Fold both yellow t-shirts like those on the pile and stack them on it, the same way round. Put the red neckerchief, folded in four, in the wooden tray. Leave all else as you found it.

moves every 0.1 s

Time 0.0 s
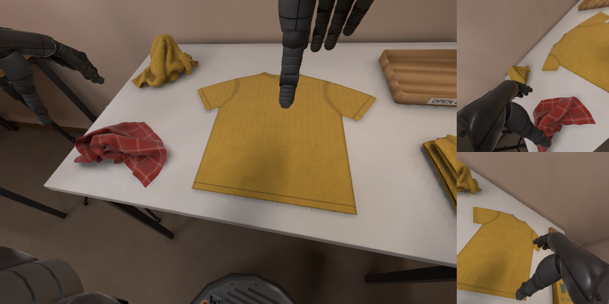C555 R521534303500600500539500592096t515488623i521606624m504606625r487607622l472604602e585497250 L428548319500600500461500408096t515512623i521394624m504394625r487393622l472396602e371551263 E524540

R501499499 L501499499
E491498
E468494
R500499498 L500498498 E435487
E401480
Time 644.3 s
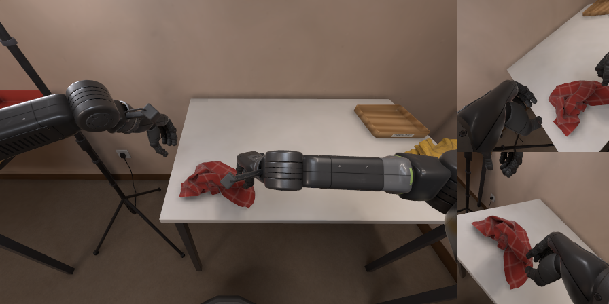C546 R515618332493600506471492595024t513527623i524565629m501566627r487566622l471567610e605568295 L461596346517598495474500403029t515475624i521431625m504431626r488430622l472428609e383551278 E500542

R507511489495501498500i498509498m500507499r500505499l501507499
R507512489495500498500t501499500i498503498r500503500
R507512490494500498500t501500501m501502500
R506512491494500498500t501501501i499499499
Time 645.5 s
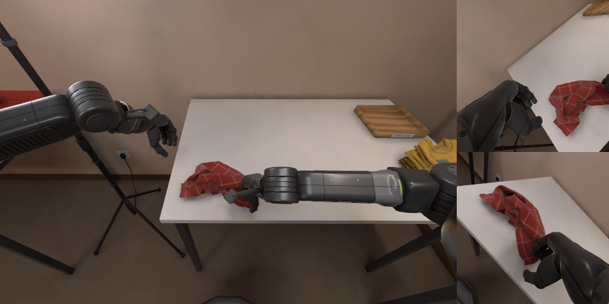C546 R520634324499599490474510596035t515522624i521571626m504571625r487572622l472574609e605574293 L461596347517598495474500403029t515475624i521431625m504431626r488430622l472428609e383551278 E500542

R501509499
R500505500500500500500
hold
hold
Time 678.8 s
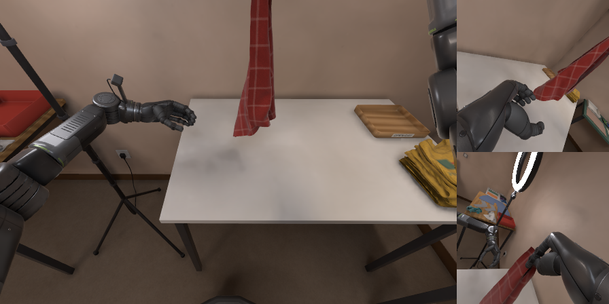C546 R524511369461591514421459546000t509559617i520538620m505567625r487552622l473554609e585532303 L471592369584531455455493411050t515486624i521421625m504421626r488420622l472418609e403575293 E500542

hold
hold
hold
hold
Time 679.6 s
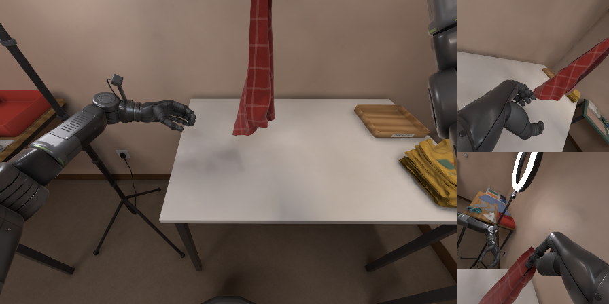C546 R524511369461591514421459546000t509559617i520537620m505567625r487552622l473554609e585532303 L471592369584531455455493411050t515486624i521421625m504421626r488420622l472418609e403575293 E500542

hold
hold
hold
hold
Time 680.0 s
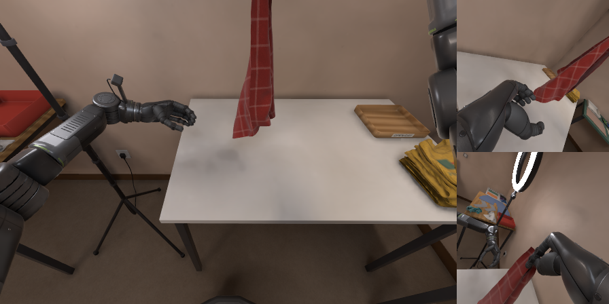C546 R524511369461591514421459546000t509559617i520537620m505567625r487552622l473554609e585532303 L471592369584531455455493411050t515486624i521421625m504421626r488420622l472418609e403575293 E500542

hold
hold
hold
hold
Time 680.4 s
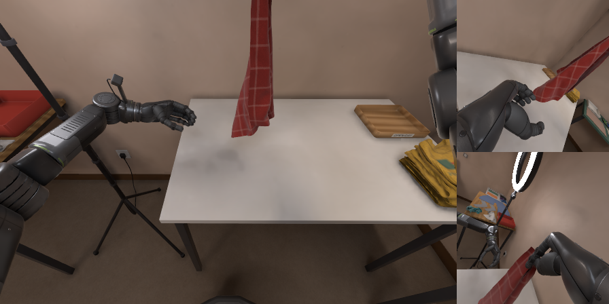C546 R524511369461591514421459546000t509559617i520537620m505567625r487552622l473554609e585532303 L471592369584531455455493411050t515486624i521421625m504421626r488420622l472418609e403575293 E500542

hold
hold
hold
hold
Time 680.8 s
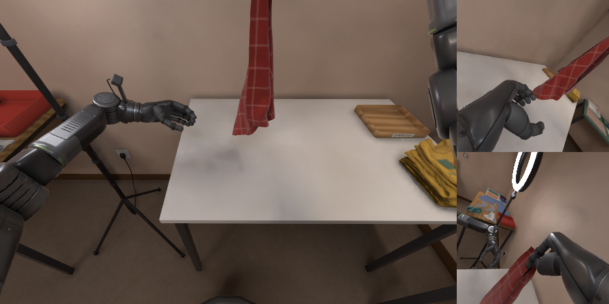C546 R524511369461591514421459546000t509559617i520537620m505567625r487552622l473554609e585532303 L471592369584531455455493411050t515486624i521421625m504421626r488420622l472418609e403575293 E500542

hold
hold
hold
hold
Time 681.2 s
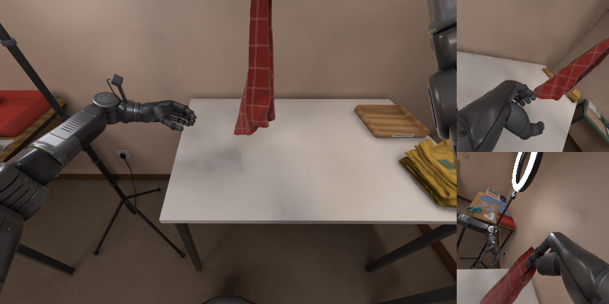C546 R524511369461591514421459546000t509559617i520537620m505567625r487552622l473554609e585532303 L471592369584531455455493411050t515486624i521421625m504421626r488420622l472418609e403575293 E500542

hold
hold
hold
hold
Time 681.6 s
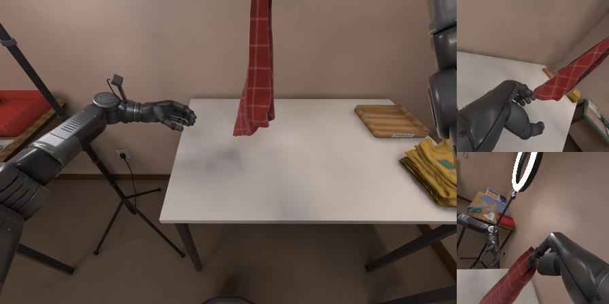C546 R524511369461591514421459546000t509559617i520537620m505567625r487552622l473554609e585532303 L471592369584531455455493411050t515486624i521421625m504421626r488420622l472418609e403575293 E500542

hold
hold
hold
hold
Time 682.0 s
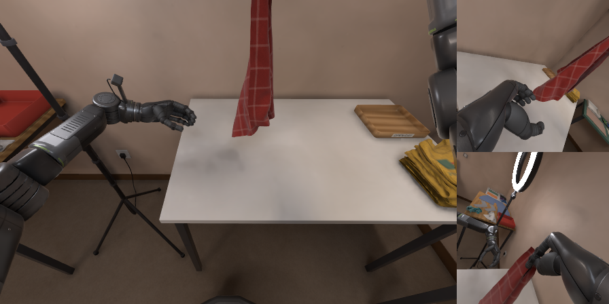C546 R524511369461591514421459546000t509559617i520537620m505567625r487552622l473554609e585532303 L471592369584531455455493411050t515486624i521421625m504421626r488420622l472418609e403575293 E500542

hold
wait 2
R501500497500499500500
R501501495501497500500 L501499499
R501502494501496500500 L501500499500501500500
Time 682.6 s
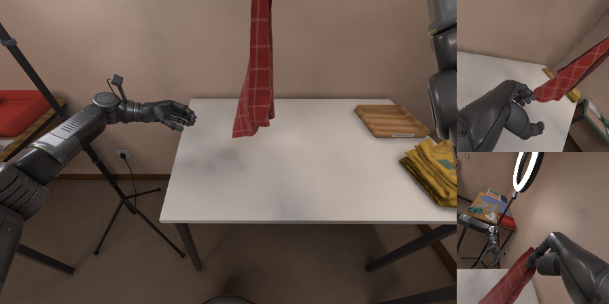C546 R524512368461591514420459544000t509559617i520537620m505567625r487552622l473554609e585532303 L471592369584531455455493411050t515486624i521421625m504421626r488420622l472418609e403575293 E500542

R502502493501495500500 L502500499
R502503491501493500500 L502500499501501500500
R502504490501492500500 L502500498501501500500
R501505489501492501500 L502501498
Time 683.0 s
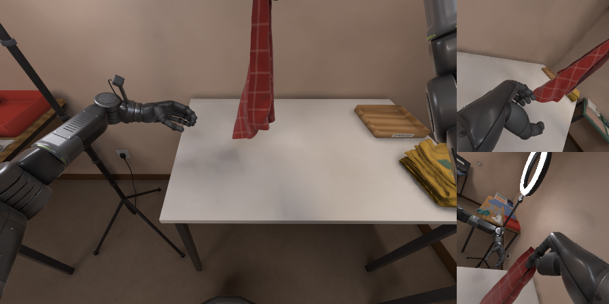C546 R525513365460591512417458537000t509559617i520537620m505567625r487552622l473554609e586534303 L471592369583531454454494412050t515486624i521421625m504421626r488420622l472418609e404575294 E500542

R501505489500492501500e504506499 L503501498501501499500
R501505490500492500500 L503501498501502499500
R502504490501492500500 L503500498
R501505490501492501500 L502500498
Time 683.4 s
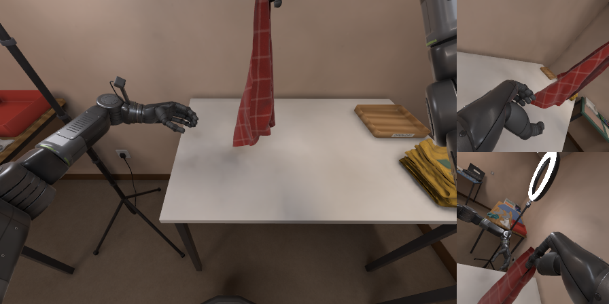C546 R525515362458590508414458527000t509559617i520537620m505567625r487552622l473554609e587536303 L472593369583531453452495413050t515486624i521421625m504421626r488420622l472418609e406576294 E500542

R502505490501492501500 L503500498500501500500
R501505491501492500500 L503501498501501500500
R501505490501492500500 L503500498501501500500
R501506490501492500500 L503501498501501500500
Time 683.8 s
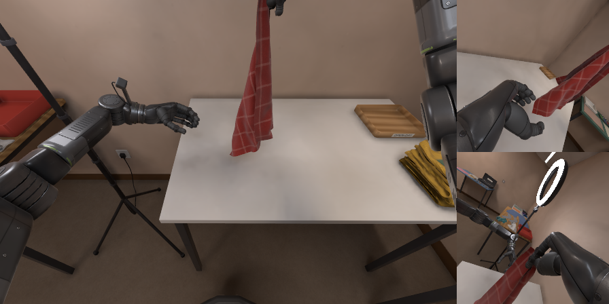C546 R525518358457590504411457516000t509559617i520537620m505567625r487552622l473554609e587539304 L473594368582531452451496413050t515486624i521421625m504421626r488420622l472418609e406576294 E500542

R501505490501492501500 L503500498
R502505491501492500500 L503501498500502500500
R501505491500492500500 L503500498
R501505491501492500500 L504500498501501499500
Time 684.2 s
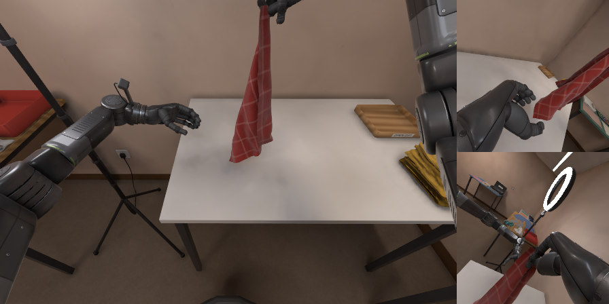C546 R526520355456590501410456507000t509559617i520537620m505567625r487552622l473554609e587541304 L474594368581531450449496414050t515486624i521421625m504421626r488420622l472418609e408577295 E500542

R501505492501492501500 L504500498501501499500
R501505491501492501500 L504501498
R501505492500492501500 L504500498501501500500
R501506491501492501500 L504500498501501500500
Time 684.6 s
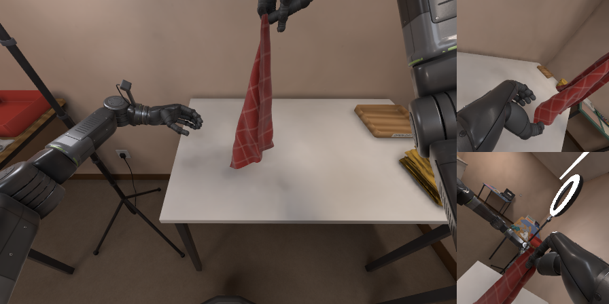C546 R526523352455589497411455496000t509559617i520537620m505567625r487552622l473554609e587543305 L476595368581531450448497415050t515486624i521421625m504421626r488420622l472418609e409577295 E500542

R501505491501492501500 L504500497
R501506491501492500500 L504500497500501500500
R501505492501492500500 L504500497501502500500
R501505492501492501500 L504499498
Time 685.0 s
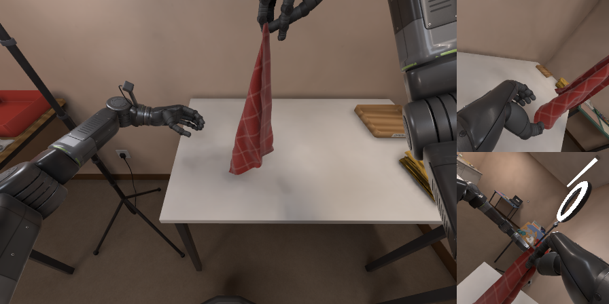C546 R526526349455589493412455485000t509559617i520537620m505567625r487552622l473554609e586545305 L477596367580531448446498416050t515486624i521421625m504421626r488420622l472418609e410578296 E500542

R501505492501492501500 L504499498
R501506492500492501500 L505500497500501499500
R501506492500492501500 L505500497
R501506493501492501500 L505500497501501500500
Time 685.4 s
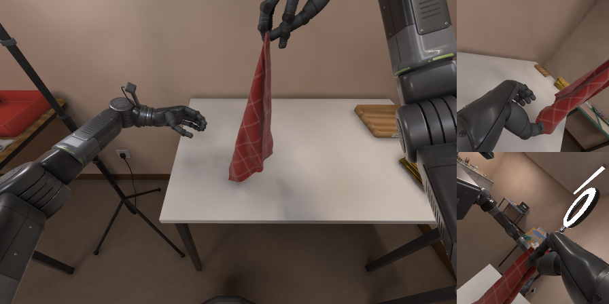C546 R526528346455589489415453475000t509559617i520537620m504567625r487552622l473554609e585547306 L479596367579530447445499417050t515486624i521421625m504421626r488420622l472418609e411578296 E500542

R501505493501492501500 L505499498501501500500
R501505492501492500500 L505500497
R501506492501492500500 L505500497500501500500
R501506493501493501500 L504499497501501500500
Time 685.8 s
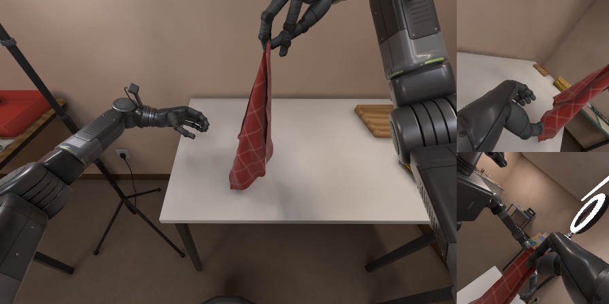C546 R527531343456588485419453465000t509559617i520537620m504567625r487552622l473554609e583549306 L481596366579531446444499417050t515486624i521421625m504421626r488420622l472418609e411579296 E500542

R501505494500494501500 L505499498
R501503495500495500500e501498499 L504499498
R500501496501496500500e502495499 L503499498500501500500
hold
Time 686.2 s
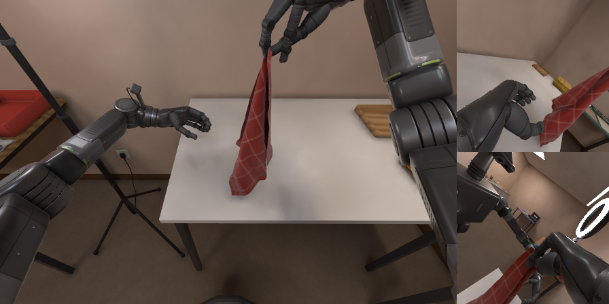C547 R527533341456588482422453459000t509559617i520537620m504567625r487552622l473554609e583549306 L482596365578531446443500418050t515486624i521421625m504421626r488420622l472418609e412579297 E500542

hold
hold
hold
hold
